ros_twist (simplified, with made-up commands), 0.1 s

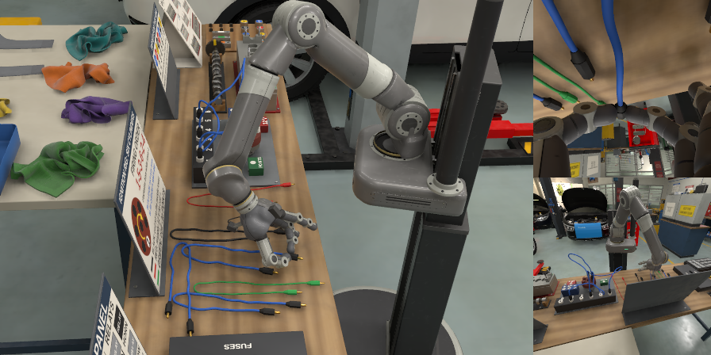R 300 308 41, -63 4 -78, -19 -98 10, 9, tips 0 -18 158, 30 95 176, 0 14 161, -30 102 173. Base. Camera 198 1501 1171, 11 -79 -60, -99 -17 3

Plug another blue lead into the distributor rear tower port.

twist: {linear: {x: 0.016, y: -0.035, z: 0.180}, angular: {x: -0.01, y: -0.10, z: 0.15}}
gripper: {position: 0.000}
thumb: {thumb_x: 0.000, thumb_y: 0.000, thumb_z: 0.000}
index: {index_x: 0.000, index_y: 0.000, index_z: 0.000}
middle: {middle_x: 0.000, middle_y: 0.000, middle_z: 0.000}
ring: {ring_x: 0.000, ring_y: -0.030, ring_z: 0.018}
cmd_vel: {linear: {x: 0.000, y: 0.000}, angular: {z: 0.00}}
